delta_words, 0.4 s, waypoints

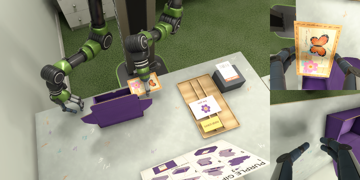R -366 903 383, 48 84 -24, 87 -42 26, 28, tips 0 -24 145, 12 21 146, -12 22 147. L -20 838 479, 0 100 0, 30 0 -96, 98, tips 0 58 145, 12 -57 147, -12 -57 147. Base. Camera 974, -7 88 47, 100 8 0

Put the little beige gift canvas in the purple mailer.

R open 1t500500500i500500500m500500500 L left 140 down 29 near 72 cw 2 close 15t500491501i500509501m500508501 B500500500
